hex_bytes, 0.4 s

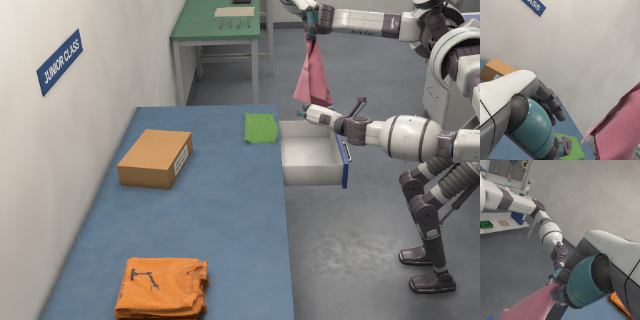R 240 603 1924, 15 98 -16, 35 -20 -91, 0, tips 20 50 154, 25 65 155, 7 60 154. L 242 832 1761, -3 28 96, 98 18 -2, 30, tips 22 -32 153, 30 -82 155, 6 -84 154. Base. Camera 1892, -2 51 86, 100 4 0

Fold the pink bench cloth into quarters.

800800800800800800FFF800800800800800800800800800842814A3E9478A674ED187F47FC8018007F280080681E800800800800
